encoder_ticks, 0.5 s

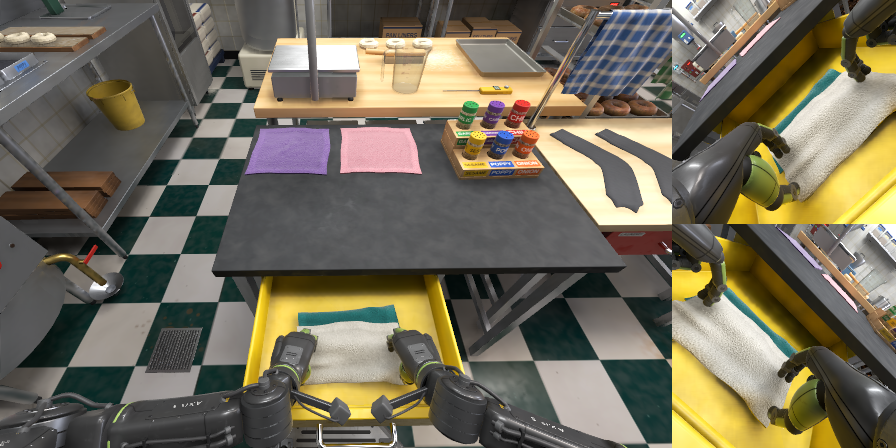R joints -2 46 -60 130 -17 -68 65, 267 -137 748, 5 -1 -100, 98 18 5, 43, tips 15 18 124, 24 76 126, 7 76 125, -10 40 66, -21 39 59. L joints 15 35 -82 126 -20 -82 76, 265 65 746, 6 0 -100, -98 16 -6, 43, tips 15 -18 124, 24 -76 125, 7 -76 125, -10 -41 65, -21 -39 60. Torso joints 444. Base. Head 0 50. Camera 97 -1 1409, 64 0 -77, 0 -100 0
2024,2576,1362,3531,1857,1270,2788,43,15,18,124,24,76,126,7,76,125,-10,40,66,-21,39,59,2219,2452,1120,3477,1826,1116,2911,43,15,-18,124,24,-76,125,7,-76,125,-10,-41,65,-21,-39,60,444,0,0,2048,2048,2616

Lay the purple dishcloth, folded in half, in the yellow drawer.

2025,2579,1364,3542,1862,1263,2784,50,15,15,124,24,79,126,7,79,125,-10,40,65,-21,39,59,2220,2454,1122,3487,1829,1108,2907,50,15,-15,124,24,-79,125,7,-79,125,-10,-40,66,-21,-39,59,444,0,0,2048,2048,2616
